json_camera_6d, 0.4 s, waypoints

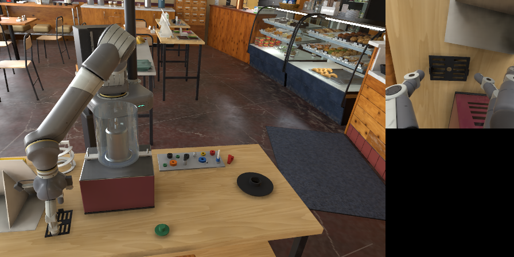R -471 295 965, -7 87 48, -26 -48 83, 119, tips 0 -72 176, 30 125 157, 0 70 178, -30 122 159. Base. Camera 787, 6 -88 -47
{"arm": {"position": [-0.471, 0.295, 0.965], "rotation": [-0.962, 0.071, -0.264, -0.265, -0.483, 0.835], "gripper": 0.119, "thumb": [0.000, -0.072, 0.176], "index": [0.030, 0.125, 0.157], "middle": [0.000, 0.070, 0.178], "ring": [-0.030, 0.122, 0.159]}, "base": [0.000, 0.000, 0.000]}

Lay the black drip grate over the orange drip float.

{"arm": {"position": [-0.472, 0.314, 0.975], "rotation": [-0.962, 0.071, -0.264, -0.264, -0.481, 0.836], "gripper": 0.119, "thumb": [0.000, -0.072, 0.176], "index": [0.030, 0.125, 0.157], "middle": [0.000, 0.070, 0.178], "ring": [-0.030, 0.126, 0.155]}, "base": [0.000, 0.000, 0.000]}
